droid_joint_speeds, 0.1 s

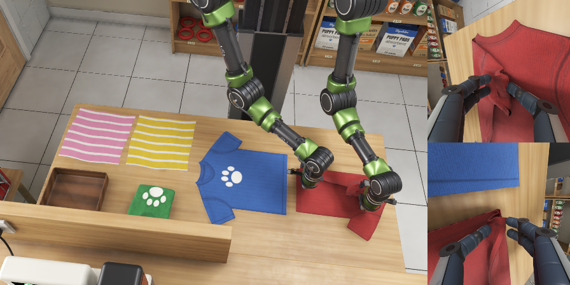R joints -50 22 63 -2 -84 -125, 327 182 28, -61 5 -79, -79 6 62, 25, tips 0 -21 145, 12 21 147, -12 21 147. L joints 22 8 83 1 -89 146, 400 403 28, -60 12 -79, 77 -15 -62, 25, tips 0 21 145, 12 -21 147, -12 -21 147. Torso joints 688. Base. Camera 1111 -173 1356, -56 -1 -83, -7 100 4

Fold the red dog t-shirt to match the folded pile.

[-0.09, -0.09, 0.21, -0.26, 0.04, 0.11, 0.75, 0.000, 0.000, 0.000, 0.000, 0.000, 0.000, 0.000, 0.000, 0.000, 0.08, -0.14, 0.25, 0.19, 0.15, -0.04, 0.76, 0.000, 0.000, 0.000, 0.000, 0.000, 0.000, 0.000, 0.000, 0.000, 0.000, 0.000, 0.000, 0.00]
